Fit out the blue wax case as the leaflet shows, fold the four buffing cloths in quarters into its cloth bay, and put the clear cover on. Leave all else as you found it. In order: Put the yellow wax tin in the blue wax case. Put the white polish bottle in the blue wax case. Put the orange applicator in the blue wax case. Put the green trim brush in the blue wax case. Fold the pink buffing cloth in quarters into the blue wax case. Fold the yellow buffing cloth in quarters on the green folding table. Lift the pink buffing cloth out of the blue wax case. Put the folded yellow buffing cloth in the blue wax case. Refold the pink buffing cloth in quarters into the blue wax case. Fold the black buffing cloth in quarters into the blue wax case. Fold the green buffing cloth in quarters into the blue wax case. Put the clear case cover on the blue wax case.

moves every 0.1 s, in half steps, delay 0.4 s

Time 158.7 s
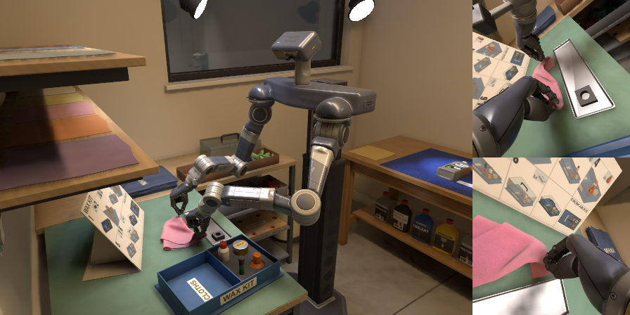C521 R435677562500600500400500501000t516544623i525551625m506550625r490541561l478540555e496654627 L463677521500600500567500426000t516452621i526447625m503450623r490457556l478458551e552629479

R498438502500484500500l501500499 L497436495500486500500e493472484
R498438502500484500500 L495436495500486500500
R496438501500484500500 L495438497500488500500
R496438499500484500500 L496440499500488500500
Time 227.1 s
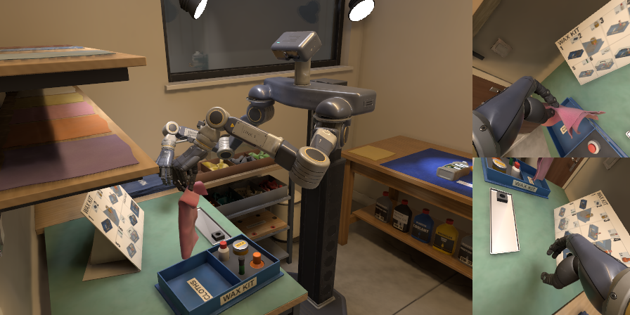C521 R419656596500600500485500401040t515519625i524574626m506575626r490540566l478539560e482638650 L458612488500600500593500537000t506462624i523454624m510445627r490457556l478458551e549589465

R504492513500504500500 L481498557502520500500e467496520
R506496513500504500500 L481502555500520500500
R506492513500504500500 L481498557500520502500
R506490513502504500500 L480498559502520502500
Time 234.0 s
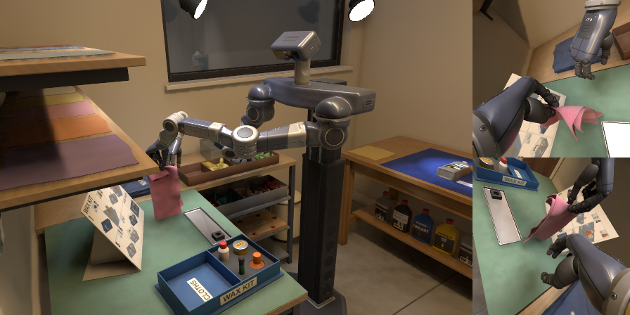C521 R423648613500600500468500405040t515519625i524574626m506575626r490540566l478539560e489639657 L416632575500600500585500448000t508462624i523453624m510445627r490457556l478458551e507590527

hold
hold
L507504493500502500500
L511510484500504500500
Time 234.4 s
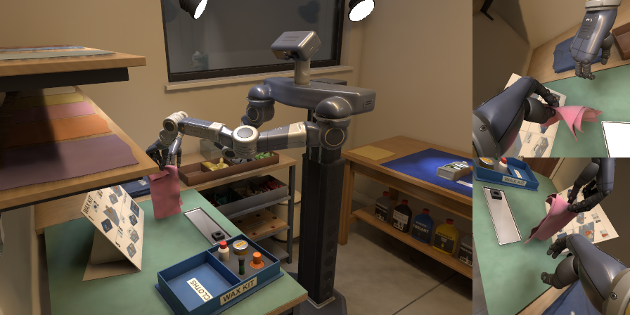C521 R423648613500600500468500405040t515519625i524574626m506575626r490540566l478539560e489639657 L417631575500600500585500448000t508462624i523453624m510445627r490457556l478458551e508590526

L517516475500506500500
L520520469500506500500
L520520469502506500500
L518522469502506500500
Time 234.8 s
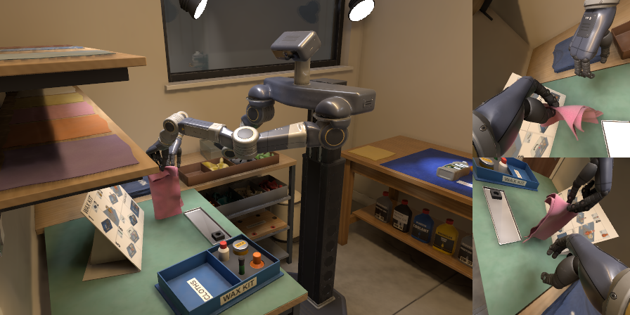C521 R423648614500600500468500405040t515519625i524574626m506575626r490540566l478539560e489639657 L417632573500600499584500446000t508462624i523453624m510445627r490457556l478458551e508591524

L518522471500506500500
L518522473500506500500
L518522473500506500500e509512473
L518524471500506500500
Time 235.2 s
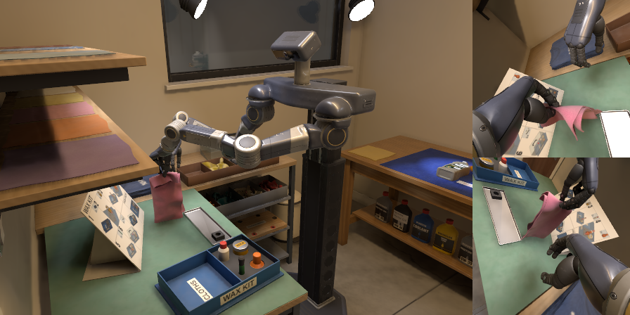C521 R423648613500600500468500405040t515519625i524574626m506575626r490540566l478539560e489639657 L421637567500600500582500443000t508462624i523453624m510445627r490457556l478458551e510597515

L520526471500508500500
L519528475500508498500
L517528475500506500500
L517528475500506500500
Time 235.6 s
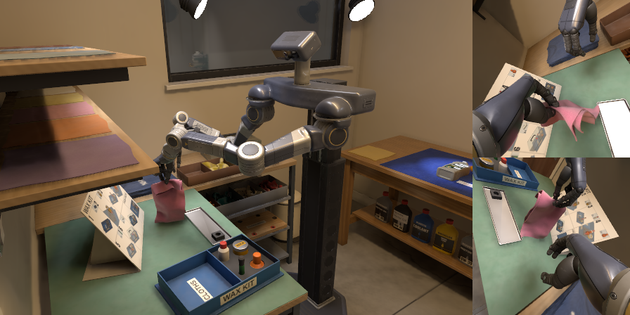C521 R423648613500600500468500405040t515519625i524574626m506575626r490540566l478539560e489639657 L424643560500600500579500439000t508462624i523453624m510445627r490457556l478458551e512600509

L520528473500506500500
L520528473500508500500
L517526475500508500500
L517526477500506500500
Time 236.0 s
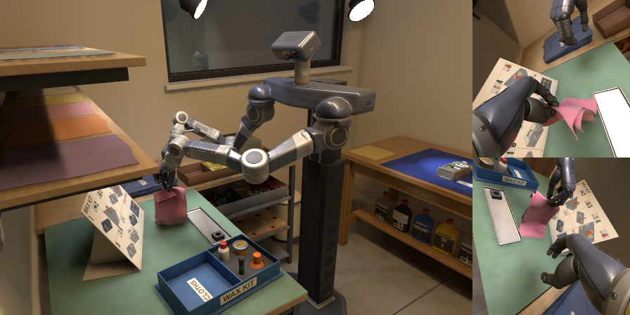C521 R423648614500600500468500405040t515519625i524574626m506575626r490540566l478539560e489639657 L427650555500600500576500435000t508462624i523453624m510445627r490457556l478458551e516605504

L517526477500506500500
L517526475500506500500
L517526475500506500500
L517528475500508500500
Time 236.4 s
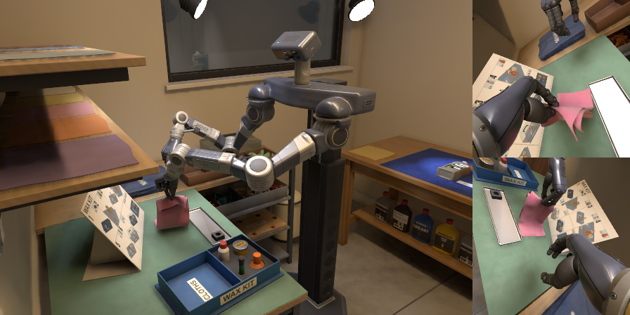C521 R423648613500600500468500405040t515519625i524574626m506575626r490540566l478539560e489639657 L430655550500600500573500431000t508462624i523453624m510445627r490457556l478458551e519610500

L517528475500508500500
L520528473500506500500e513512486
L520528473500506500500
L518526473500506500500
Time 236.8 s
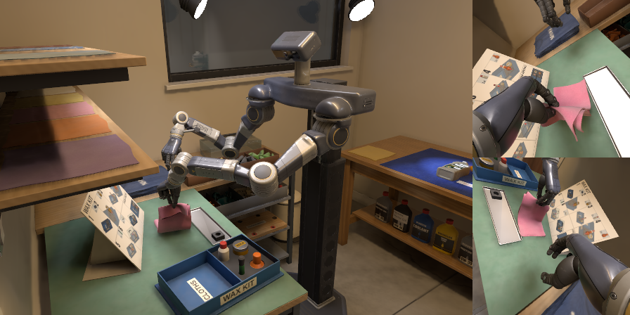C521 R423648613500600500468500405040t515519625i524574626m506575626r490540566l478539560e489639657 L433662545500600500569500428000t508462624i523453624m510445627r490457556l478458551e522614498

L519526475500508500500
L520526473500508500500
L520526473500506500500
L518526473500506500500
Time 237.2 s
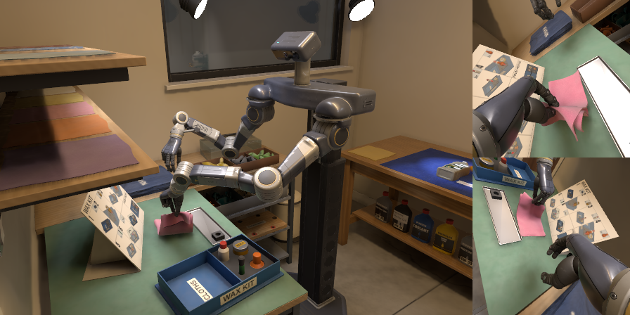C521 R423648613500600500468500405040t515519625i524574626m506575626r490540566l478539560e489639657 L437669538500600500565500424000t508462624i523453624m510445627r490457556l478458551e526617495

L517524475500506500500
L519524475500506500500
L520522473500506500500
L520524473500508500500
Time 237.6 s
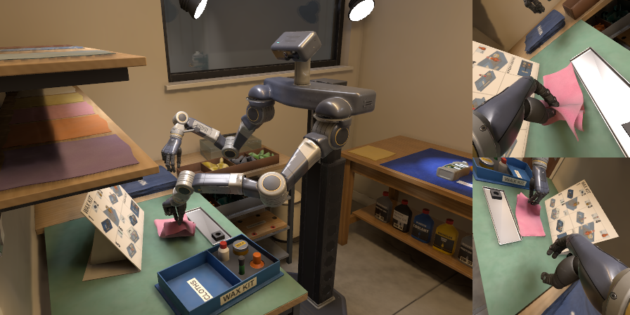C521 R423648613500600500468500405040t515519625i524574626m506575626r490540566l478539560e489639657 L440674533500600500562500421000t508462624i523453624m510445627r490457556l478458551e529621493

L519526475500508500500
L518526473500506500500
L518526473500506500500
L519524475500508500500e505502495
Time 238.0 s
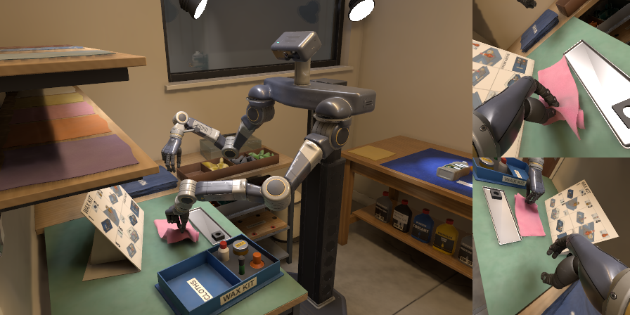C521 R423648613500600500468500405040t515519625i524574626m506575626r490540566l478539560e489639657 L444680527500600500557500418000t509462624i523453625m510445627r490457556l478458551e532624492

L516520479
L511512484500504500500
L507506493
hold
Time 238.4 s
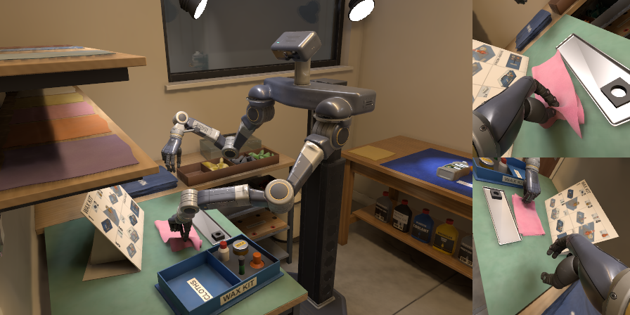C521 R423648613500600500468500405040t515519625i524574626m506575626r490540566l478539560e489639657 L447686522500600500553500415000t509462624i523452625m510445627r490457556l478458551e534626491

hold
hold
hold
hold
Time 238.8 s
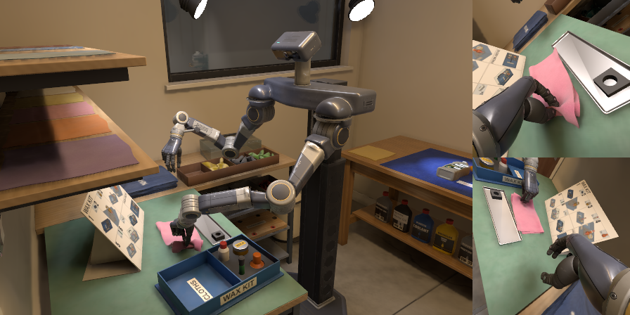C521 R423648614500600500468500405040t515519625i524574626m506575626r490540566l478539560e489639657 L448687520500600500552500414000t509462624i523452625m510445627r490457556l478458551e535626490

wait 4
L502508500
L502512500
L502510500
hold
hold
L504504499t508478492i498507497m496512493r500500501
L505504495t507493497i500494501m497501497r500501503l500501501
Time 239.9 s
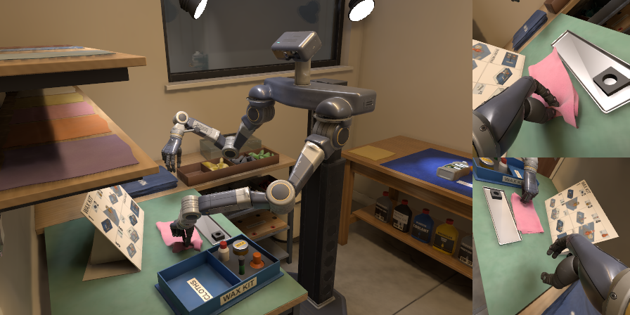C521 R423648613500600500468500405040t515519625i524574626m506575626r490540566l478539560e489639657 L448688520500600500552500414000t509462624i523452625m510445627r490457556l478458551e535626491

L505504493t506514500i502477502m498484499r500501504l501502505
L505504493t507524500i500473501m498480499r500502508
L507502493t506527500i500476499m498480499r500501504
L507500495t502516500i498478498m498480499l500500502
L507500497t500505500i498483497m498484499r500500502l500500502
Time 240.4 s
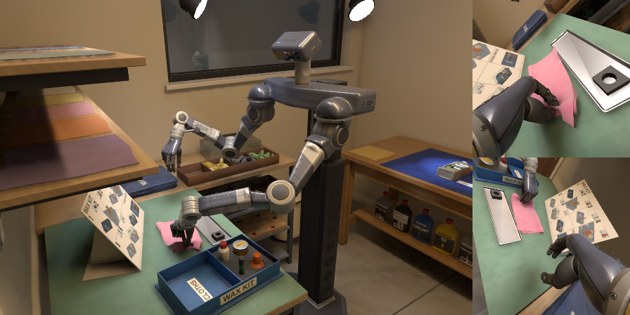C521 R423648614500600500468500405040t515519625i524574626m506575626r490540566l478539560e489639657 L449689519500600500552500414005t510463623i524445626m508441625r490458558l478459553e535626491

L507500497i498488498m499488499
L507498495i500499500m499495500l500500502
L505498493i501506502m500499500r500500502
L505498493i501508502m501504501
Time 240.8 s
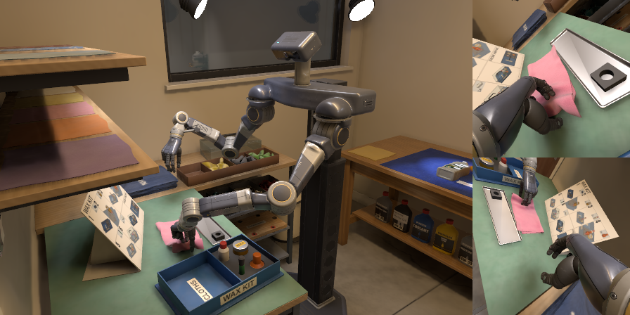C521 R423648613500600500468500405040t515519625i524574626m506575626r490540566l478539560e489639657 L449689518500600500552500414057t516488624i523416624m505416624r490459563l478460557e536627490

L505498493m501507501l500500501
L507500495i500503500m501507501
L507500495i500502500l501501501
L505498493m501503500
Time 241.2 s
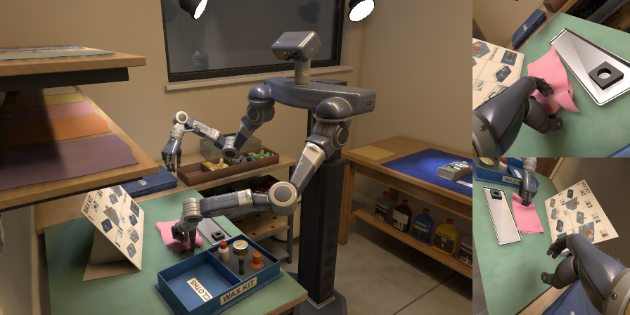C521 R423648614500600500468500405040t515519625i524574626m506575626r490540566l478539560e489639657 L450689517500600500552500414057t515487624i523418625m505413624r490459566l478460559e537627489

L505498493
L505500493i501501500m500502500
L507500495
hold
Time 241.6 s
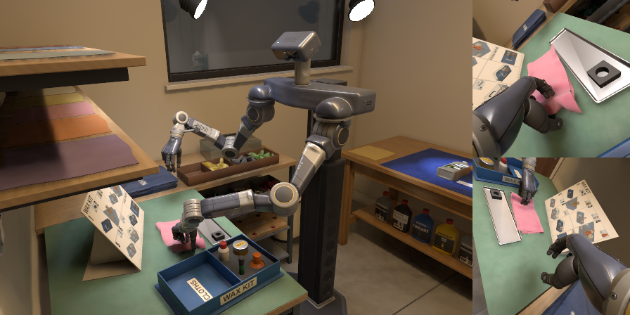C521 R423648614500600500468500405040t515519625i524574626m506575626r490540566l478539560e489639657 L451689516500600500552500414053t515487624i523420625m506419625r490459566l479461560e537627489

hold
hold
L502498498i499500500
L502496498
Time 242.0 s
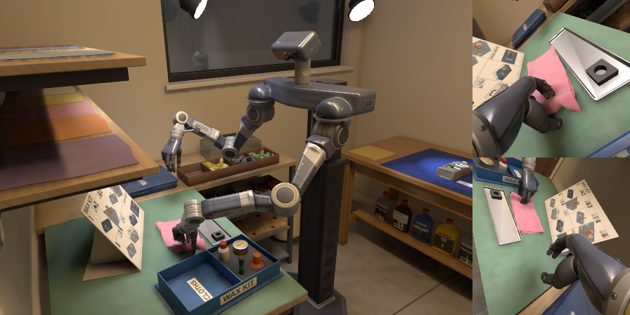C521 R423648613500600500468500405040t515519625i524574626m506575626r490540566l478539560e489639657 L451689515500600500552500414052t515487624i524420625m506420625r490459566l479461560e538627488

L504486499
L505472497
L505454495
L508442491500498500500m500499500
L513442488500492500500e516482473
L518446483500486500500
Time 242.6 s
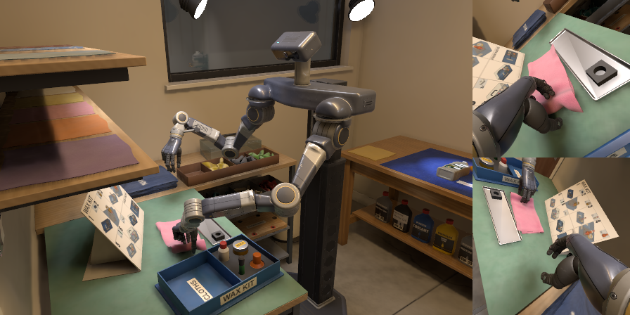C521 R423648613500600500468500405040t515519625i524574626m506575626r490540566l478539560e489639657 L452686514500600500552500414052t515487624i523420625m506420625r490459566l479461560e539627487

L523450478500478500500
L528454473500474500500
L528456473500472500500
L528458473500472500500
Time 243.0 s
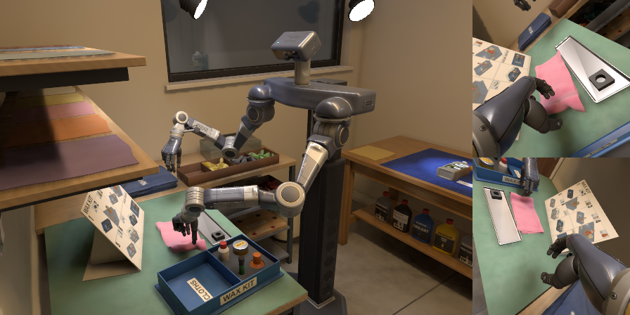C521 R423648613500600500468500405040t515519625i524574626m506575626r490540566l478539560e489639657 L454674512500600500557500418052t515487624i523420625m506420625r490459566l479461560e542624482

L528458471500472500500
L528460471500474500500
L523466478500478500500e526492483
L515476485500484500500
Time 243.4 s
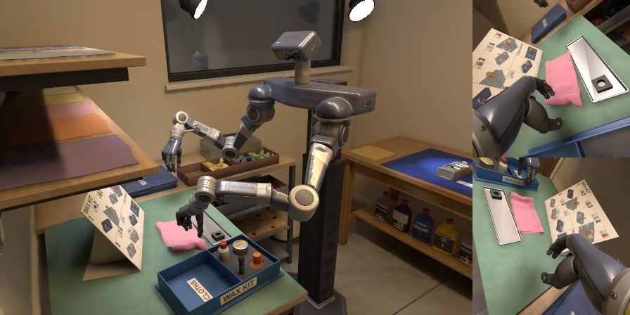C521 R423648613500600500468500405040t515519625i524574626m506575626r490540566l478539560e489639657 L460664505500600499574500433052t515487624i523420625m506420625r490459566l479461560e552624476

L509488494
hold
hold
hold
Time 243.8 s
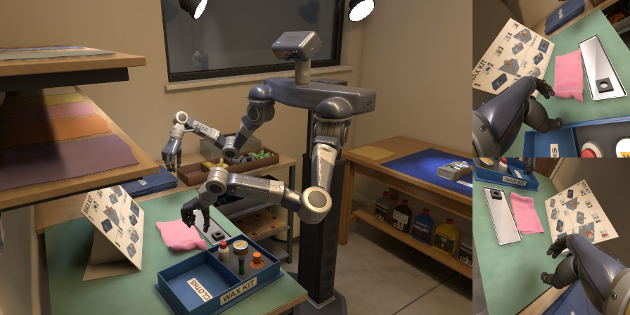C521 R423648613500600500468500405040t515519625i524574626m506575626r490540566l478539560e489639657 L464657501500600500583500445052t515487624i523420625m506420625r490459566l479461560e558624472

hold
hold
L500500500
hold
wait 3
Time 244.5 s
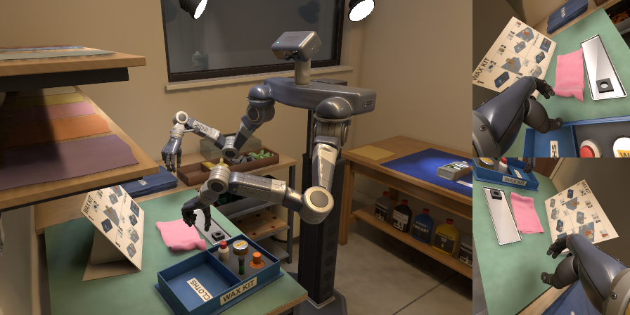C521 R423648613500600500468500405040t515519625i524574626m506575626r490540566l478539560e489639657 L463657501500600499583500444052t515487624i523420625m506420625r490459566l479461560e558624472

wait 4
L496504511500504500500t500503500i500497500m500497500
L485510526500510500500
L476516538500516500500
L468518547500520500500
L466520550500520500500
